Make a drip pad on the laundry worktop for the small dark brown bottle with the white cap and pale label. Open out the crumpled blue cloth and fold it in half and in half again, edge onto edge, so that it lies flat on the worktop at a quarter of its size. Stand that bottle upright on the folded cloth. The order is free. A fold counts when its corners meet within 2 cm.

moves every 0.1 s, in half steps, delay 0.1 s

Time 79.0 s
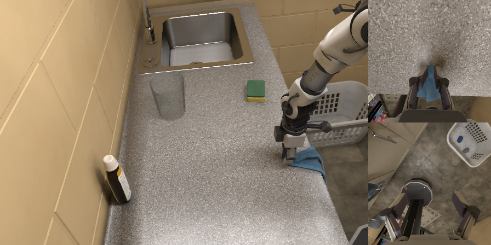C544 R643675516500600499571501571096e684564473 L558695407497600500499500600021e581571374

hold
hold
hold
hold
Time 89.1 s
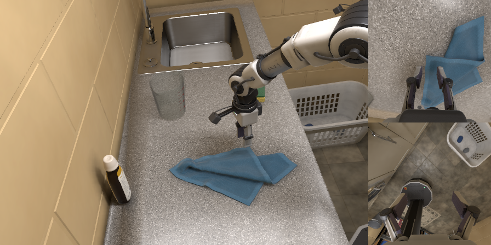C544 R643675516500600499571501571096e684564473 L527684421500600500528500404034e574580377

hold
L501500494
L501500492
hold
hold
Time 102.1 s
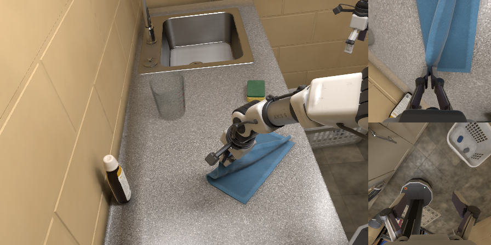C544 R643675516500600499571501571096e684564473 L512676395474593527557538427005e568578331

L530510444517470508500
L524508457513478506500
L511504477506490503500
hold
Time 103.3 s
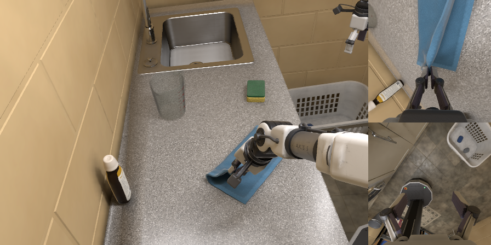C544 R643675516500600499571501571096e684564473 L517675384465588532566547441005e569587305

hold
hold
L501502494
hold
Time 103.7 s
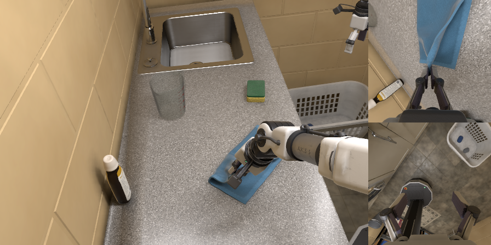C544 R643675517500600499571501571096e684564473 L517675383465588531566547441005e569588303

hold
L503502492
hold
hold
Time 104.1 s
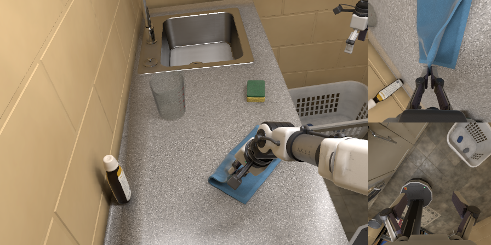C544 R643674516500600499571501571096e684564473 L517675383465588531566547441005e569588303

L501502492
hold
hold
hold
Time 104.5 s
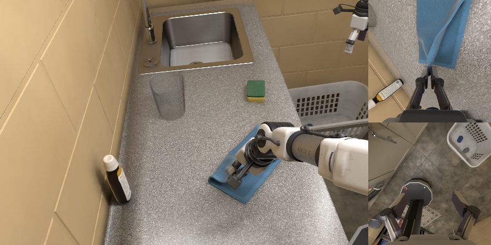C544 R643675516500600499571501571096e684564473 L517675383465588531566547441005e569588303

hold
L506528489
L511556481
L516574472
L516568468
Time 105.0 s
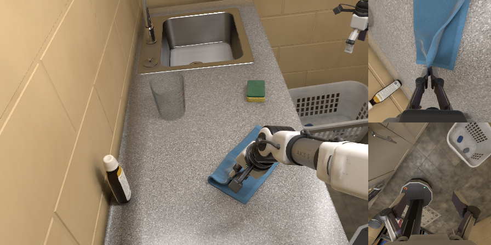C544 R643675516500600499571501571096e684564473 L518680382465588531566547441005e568591302

L518554468
L520540470
L513522480
hold
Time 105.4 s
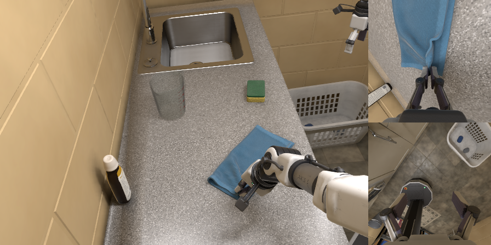C544 R643674516500600499571501571096e684564473 L521691378465588532566547441005e566602296

L501500490
L501498490500498500500
hold
hold
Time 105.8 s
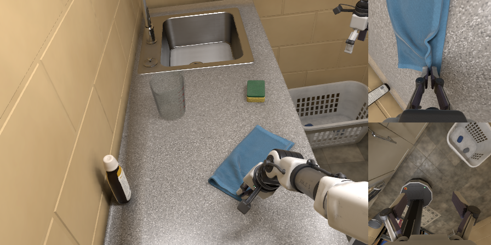C544 R643675517500600499571501571096e684564473 L522692377465588531566547441005e566603295

hold
hold
L501500492
L501500494
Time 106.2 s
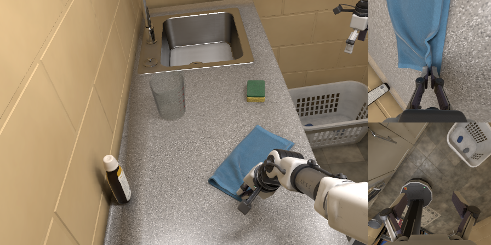C544 R643675516500600499571501571096e684564473 L522692377465588531566547442005e566603295

hold
hold
hold
L498498482
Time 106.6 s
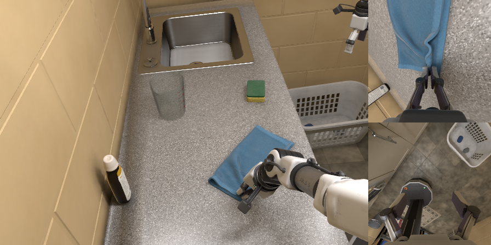C544 R643675516500600499571501571096e684564473 L522692378465588531566547441005e566602296

L498498473
L496500469
L496500469
L497500475
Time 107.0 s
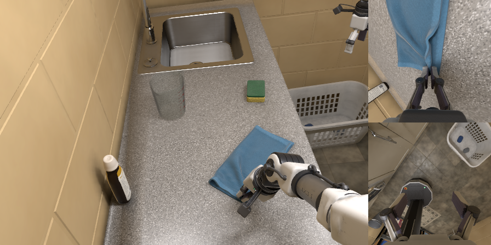C544 R643675516500600499571501571096e684564473 L521692375465588531566547441005e567608291

hold
hold
hold
hold
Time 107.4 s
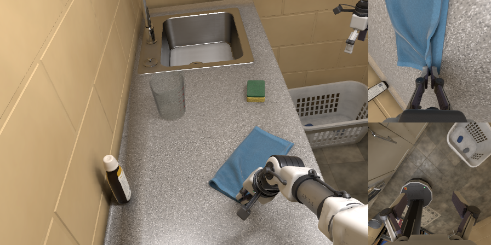C544 R643675516500600499571501571096e684564473 L521692374465588531566547441005e568611288

hold
L503498490
L505498493500500500513
L505498495
L503492492500498500518
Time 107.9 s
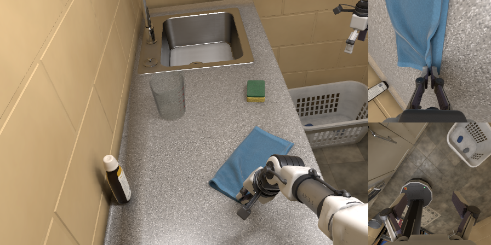C544 R643675516500600499571501571096e684564473 L521692374465588531566547441006e568610289

L512466487500492498500
L520438489501484494503
L520432515502468488500
L516444545500452484500
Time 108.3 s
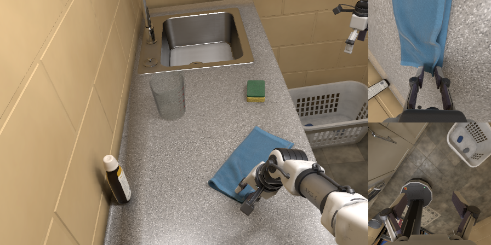C544 R643675516500600499571501571096e684564473 L523687375465589530569546445026e569609288

L520462573501440478503
L538482592501432476500
L554496596504424472503
L565506598504420472500
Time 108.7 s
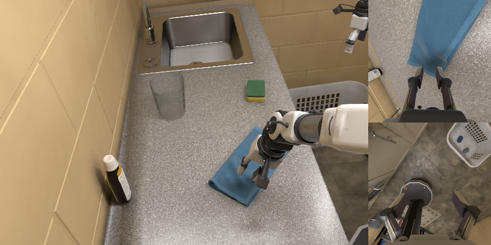C544 R643675517500600499571501571096e684565473 L527678387468593518589536474029e571576320

L567506600504420472503
L569506604504420472500
L568506606506420471503
L568506606506420471500
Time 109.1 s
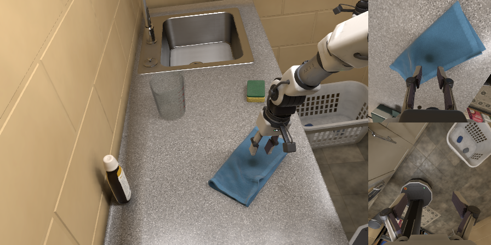C544 R643674516500600500571500571096e684564473 L539679407478598503595520524035e582565362

L565506600506424471500
L557504588505434475500
L543504566507450481500
L523502535506472489500
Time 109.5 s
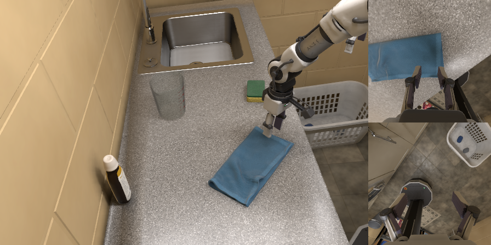C544 R643675517500600500571501571096e684564473 L551680426495600498574505567038e593568386

L509502509505490493503
L501500496503500496503
hold
hold
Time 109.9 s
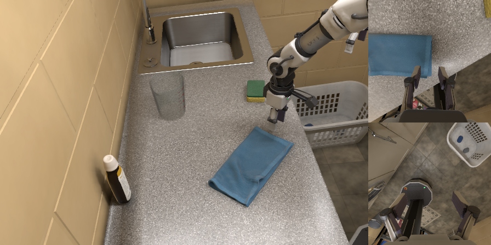C544 R643675516500600499571501571096e684564473 L554680431500600500565500576041e594569389

hold
L497532495497498504500
L495562495493496507500
L493574495491496507500
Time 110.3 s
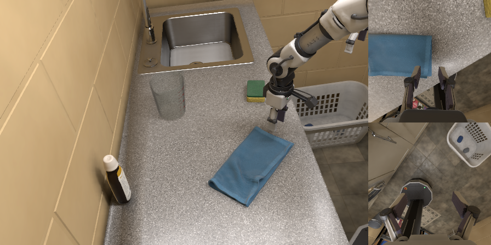C544 R643675516500600499571501571096e684564473 L554681431499600500565501576041e594570390

L494560497493496505500
L497542495497498504500
L501532496
L501518494
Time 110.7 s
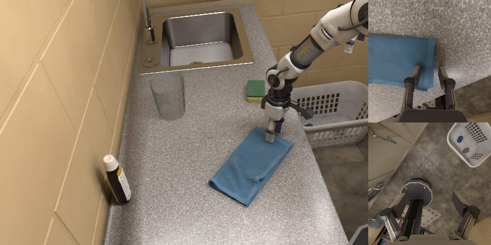C544 R643675517500600499571501571096e684564473 L553693431496600495563507577041e591577396

L499508494500500500481
L495508489500500500500
L490508485500500500465
L488510482
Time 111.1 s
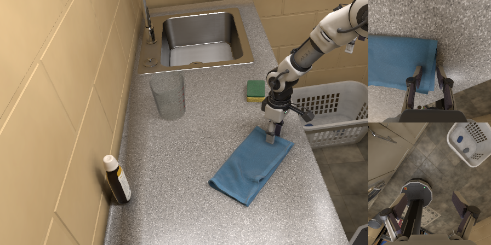C544 R643674516500600499571501571096e684564473 L553694431495600494563508577027e591578396

L488510482
L490510485
L492504485
L489480480505500497500
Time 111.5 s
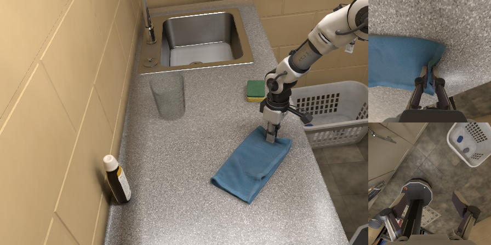C544 R644675517500600499571501571096e684564473 L551694429495600494563507577008e589578394

L483452474507500493500
L476422467509500491500
L473408460509500491500
L466410453511500491500
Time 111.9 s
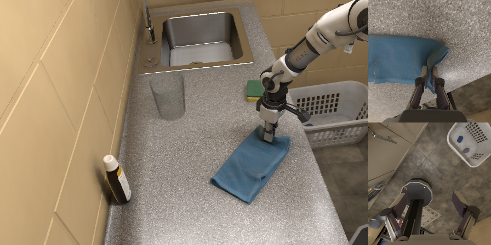C544 R643675516500600499571501571096e684564473 L548687425499600498564502577007e586573385

L457420444511500491500
L447438432509500491500
L440452425509500491500
L434470418509500491500
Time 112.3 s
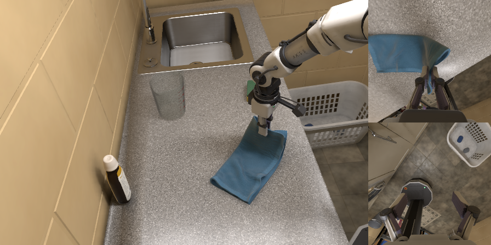C544 R643675516500600499571501571096e684564473 L541671416504600506564493577007e582567366

L435484416509500491500
L445496426507498493500
L457500442505498495500
L476502467502500498500
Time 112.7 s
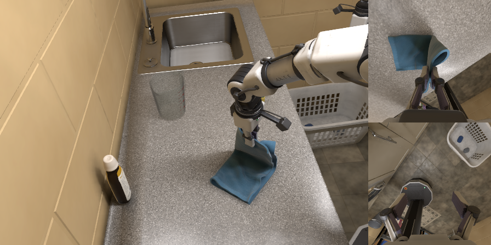C544 R643674516500600499571501571096e684564473 L529667402510599513563484576007e573571346

L490502485
hold
hold
hold
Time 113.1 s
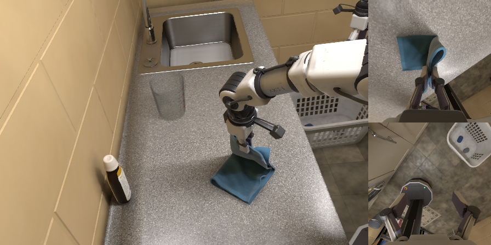C544 R643675516500600499571501571096e684564473 L526667398511598514563482576007e571573342

hold
hold
L501502494
L501500494
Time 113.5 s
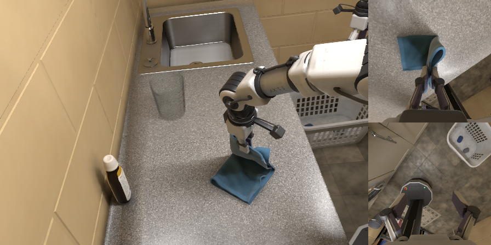C544 R643675516500600499571501571096e684564473 L526667398511598513563483576007e571573342

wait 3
L501502494
L492510483509500493500
L477524465523500481500
L464538451534500472500
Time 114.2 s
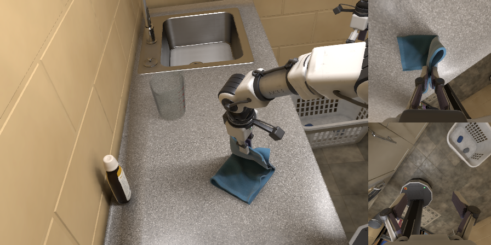C544 R643675517500600499571501571096e684564473 L525668397514598516562479575007e570573341

L462546450536498471500
L475538464527498477500
L490522483516500488500
L501506494
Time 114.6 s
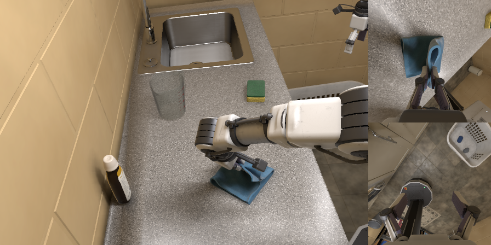C544 R643674516500600500571501571096e684564473 L518675389530589536556453569006e562587330

hold
hold
hold
hold
